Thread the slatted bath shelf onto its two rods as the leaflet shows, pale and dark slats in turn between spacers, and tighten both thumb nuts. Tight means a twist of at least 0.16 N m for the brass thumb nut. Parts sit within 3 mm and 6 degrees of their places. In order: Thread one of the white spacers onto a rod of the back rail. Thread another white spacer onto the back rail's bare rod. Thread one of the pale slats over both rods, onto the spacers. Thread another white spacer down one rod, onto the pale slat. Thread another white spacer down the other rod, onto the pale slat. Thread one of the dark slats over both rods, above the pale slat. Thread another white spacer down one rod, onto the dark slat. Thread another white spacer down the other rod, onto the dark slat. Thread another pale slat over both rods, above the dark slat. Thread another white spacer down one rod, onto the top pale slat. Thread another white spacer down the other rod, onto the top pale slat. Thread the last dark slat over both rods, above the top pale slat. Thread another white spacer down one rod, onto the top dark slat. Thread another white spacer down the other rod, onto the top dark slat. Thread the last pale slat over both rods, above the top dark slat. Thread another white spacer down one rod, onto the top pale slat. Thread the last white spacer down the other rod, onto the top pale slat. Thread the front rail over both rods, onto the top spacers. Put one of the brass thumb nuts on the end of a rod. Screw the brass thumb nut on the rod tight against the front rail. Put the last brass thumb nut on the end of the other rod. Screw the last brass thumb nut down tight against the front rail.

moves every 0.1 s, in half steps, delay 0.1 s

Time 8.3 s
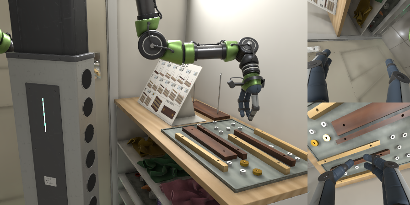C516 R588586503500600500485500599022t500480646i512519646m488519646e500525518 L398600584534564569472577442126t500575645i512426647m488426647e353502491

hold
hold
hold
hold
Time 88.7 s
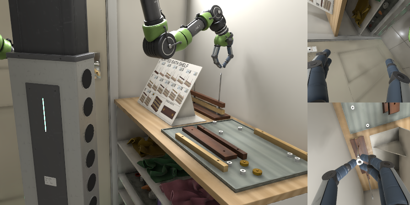C516 R582554597500600500403500476006t500487645i512512647m488508646e507527537 L398604584534564569472577442126t500575645i512426647m488426647e353507491

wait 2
R500512500
R504526502
R504532500
R503532499
R501530498503500499500
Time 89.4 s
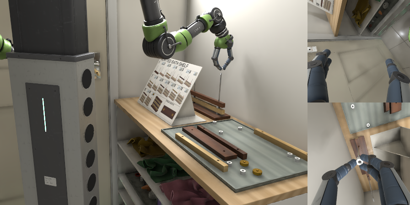C516 R583557598499600500403499476006t500487645i512512647m488508646e506527537 L398604584534564569472577442126t500575645i512426647m488426647e353507491

R499534497508500502500i500491496m500496499
R500540496517498507500
R501548494527498513500
R502556492534500516500
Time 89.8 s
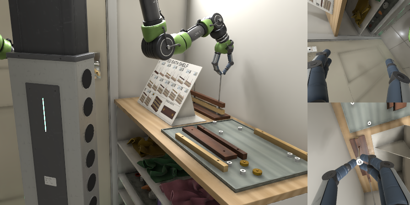C516 R583563598498600504403499476006t500487645i512512646m488509646e505528535 L398604584534564569472577442126t500575645i512426647m488426647e353507491

R500560491541500518500
R500568491539502517500
R500578491534500514500
R501594494522500510500
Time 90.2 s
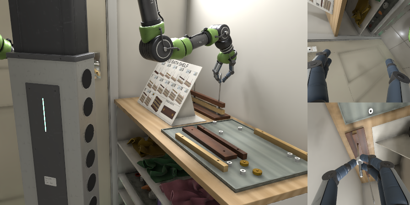C516 R583573597488596524403495475006t500487645i512511646m488509647e503529530 L398604584534564569472577442126t500575645i512426647m488426647e353507491

R500602496
R499592497
R499572497
R498544499
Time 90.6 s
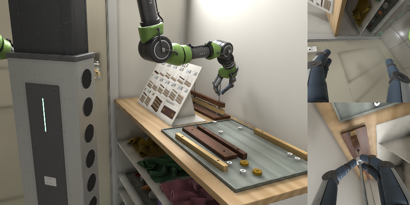C516 R583589597484593534404492474006t500487645i512511646m488509647e503530528 L398604584534564569472577442126t500575645i512426647m488426647e353507491

Rt500505498i500494498
Rt500502499i500498499m500498499
Rt500499500i500501500m500501500
Rt500498500i500502500m500502500
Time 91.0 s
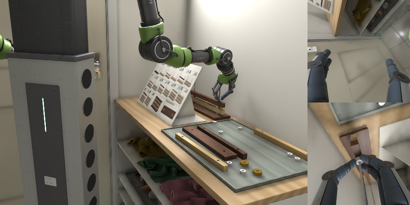C516 R583594597484593534404493474006t500487645i512511646m488509647e503530528 L398604584534564569472577442126t500575645i512426647m488426647e353507491

R499500497t500497500i500503500m500504500
Rt500496500i500504500m500504500
Rt500492500i500508500m500512499
Rt500494500i500506500m500509499
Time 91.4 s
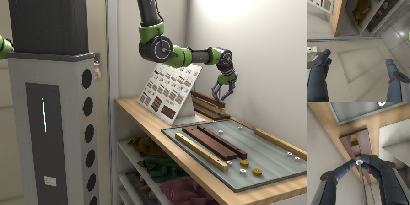C516 R583595597484593533404493474013t500483645i512514646m488513647e503530528 L398604584534564569472577442126t500575645i512426647m488426647e353507491

hold
Rt500499500i500502501m500502500
hold
hold
Rm500499500
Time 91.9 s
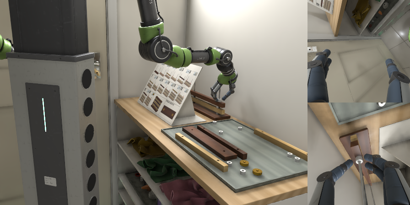C516 R583595597484593533404493474027t500478646i512521647m488522647e503530528 L398604584534564569472577442126t500575645i512426647m488426647e353507491

R499496497
R503478481
R510464457i500499500
R519470428493504496500t500504499i500496499m500498499
R526492407483508493500t500502500i500498500m500498500
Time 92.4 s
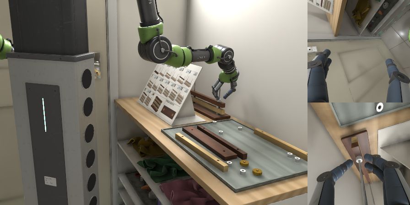C516 R585591593484593533404493474026t500478646i512521647m488521646e502530527 L398604584534564569472577442126t500575645i512426647m488426647e353507491

R530516395478512490500t500503499i500497499
R533532395474514490500t500500501i500501500
R533542395472514489500i500501500
R533544395472514489500i500501500
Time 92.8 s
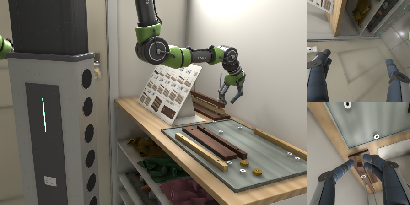C516 R590594575491597523402495482022t500480645i512519646m488519646e500530524 L398604584534564569472577442126t500575645i512426647m488426647e353507491

R531544398472512489500
R529540404474512490500
R523534421477510492500t500500499
R519526440482508495500
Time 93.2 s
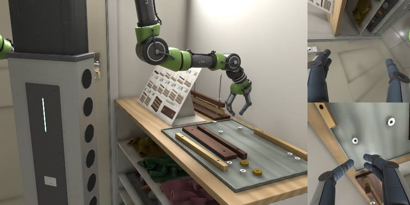C516 R596601558498600508401498489022t500480646i512519646m488519646e499531523 L398604584534564569472577442126t500575645i512426647m488426647e353507491

R512518461489506496500
R507512474492504498500
R503506486
hold
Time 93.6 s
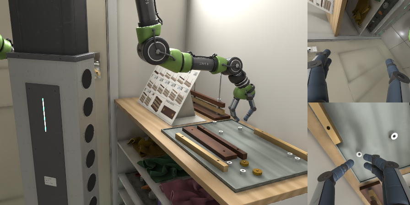C516 R598605551500600501400500493022t500480645i512519646m488519646e500530522 L398604584534564569472577442126t500575645i512426647m488426647e353507491

hold
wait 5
R498520499
R496540498
R498552499
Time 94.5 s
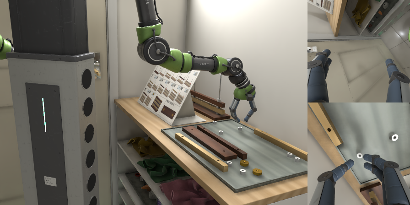C516 R598605550500600500400500493022t500480645i512519646m488519646e501530522 L398604584534564569472577442126t500575645i512426647m488426647e353507491

R498546499t500503500i500497500m500496500
R500532500t500504500i500496500
Ri500496500m500495500
Rt500504500i500496500m500495500
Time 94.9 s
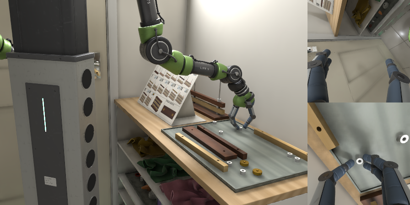C516 R598613550499600500400499493018t500482645i512517646m488517646e503530523 L398604584534564569472577442126t500575645i512426647m488426647e353507491

Rt500504500i500496500m500495500
Rt500504500i500496500m500495500
Rt500502500i500496500m500495500
Rt500501500i500499500m500499500
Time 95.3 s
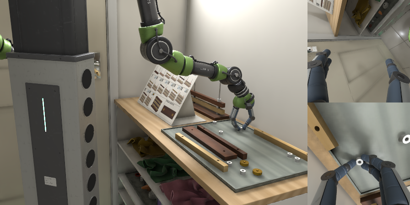C516 R598614550500600500400500493010t500486645i512513647m488512647e503530523 L398604584534564569472577442126t500575645i512426647m488426647e353507491

R497494501t500504498i500498498m500497498
R491466504499498502500t500508497i500495498m500495498
R481432510500496504500t500508496m500494497
R460402528498490512500i500494498
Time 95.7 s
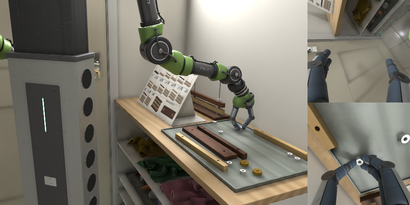C516 R598613550499600500400499493007t500487645i512513646m488510646e502530523 L398604584534564569472577442126t500575645i512426647m488426647e353507491

R436388547496484520500t500506498i500492497
R415390568496480525500
R407398583496480528500
R401414598495480527500
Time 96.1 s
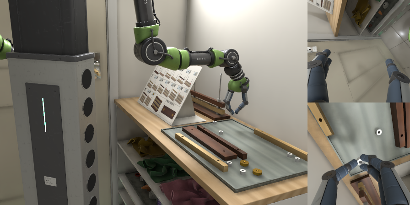C516 R589596557491600498401491486004t500489644i512512646m488509645e497531522 L398604584534564569472577442126t500575645i512426647m488426647e353507491

R400430612495482525500
R404448625496482520500
R408464634497484514500
R421474644497484505500
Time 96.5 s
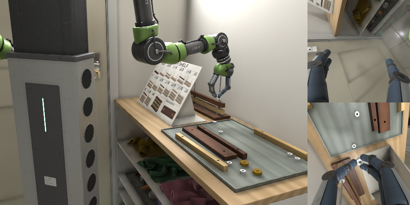C516 R572583575478597494406477475005t500488645i512512646m488509646e497531525 L398604584534564569472577442126t500575645i512426647m488426647e353507491

R436476650499486497500
R457460650504484489500
R477438647509480484500
R491418641511478481500
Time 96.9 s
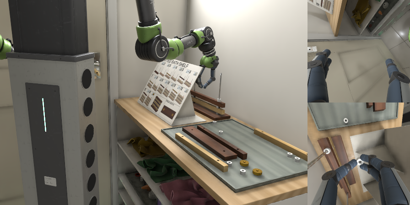C516 R561578599479597490408477467005t500488645i512512646m488509646e500529534 L398604584534564569472577442126t500575645i512426647m488426647e353507491

R496408637511478481500
R495410639512478482500
R493418638511478483500
R489436624512480486500
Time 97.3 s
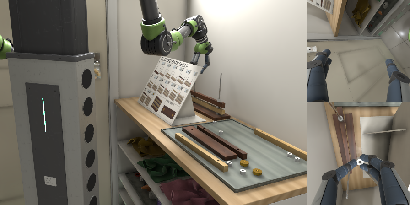C516 R560564623491599494412490455005t500488645i512512646m488509646e505525547 L398604584534564569472577442126t500575645i512426647m488426647e353507491

R489452603510484490500
R490470572507490492500
R494480545505494496500
R497488526
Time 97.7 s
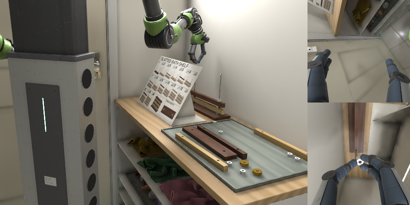C516 R559555643499600499416498446005t500488645i512512646m488509646e507520559 L398604584534564569472577442126t500575645i512426647m488426647e353507491

R498492517504498497500
Rm500497499
R498498504
hold
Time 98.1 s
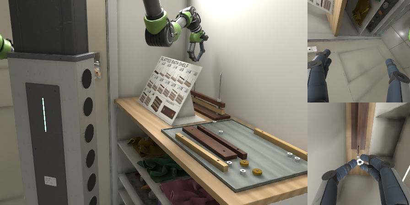C516 R558554647500600500417500444005t500488645i512512646m488509646e507518561 L398604584534564569472577442126t500575645i512426647m488426647e353507491

hold
hold
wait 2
R502512501
R505526503
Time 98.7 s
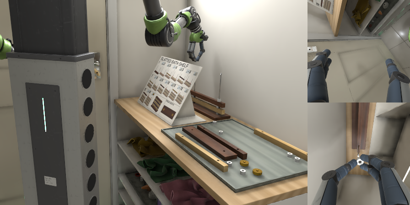C516 R558554647500600500417501444005t500488645i512512646m488509646e507518561 L398604584534564569472577442126t500575645i512426647m488426647e353507491

R505532503
R502532501
R501530498504500502500
R500534496506500506500
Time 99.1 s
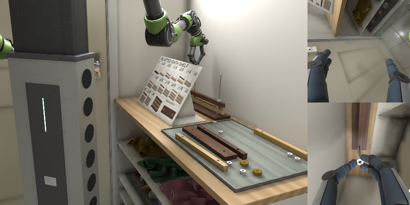C516 R559559648500600500417500444005t500488645i512512646m488509646e507518561 L398604584534564569472577442126t500575645i512426647m488426647e353507491

R503540495513500514500
R503548495521500520500
R506554494528500529500
R504560493531500531500
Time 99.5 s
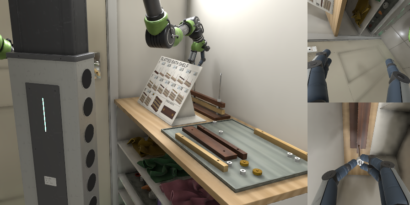C516 R559567647492599508417498444005t500488645i512512646m488509646e508520558 L398604584534564569472577442126t500575645i512426647m488426647e353507491

R504568493529500530500
R503576495527500526500
R503592495518500517500
R500600496
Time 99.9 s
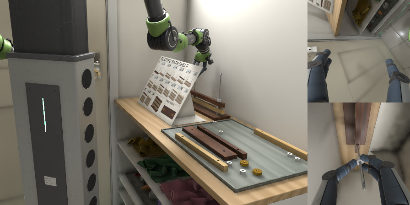C516 R560578647475594524418493443006t500488645i512512646m488510646e510521553 L398604584534564569472577442126t500575645i512426647m488426647e353507491

R499592497
R499570497
R499542497
Rt500505498i500495498m500497499
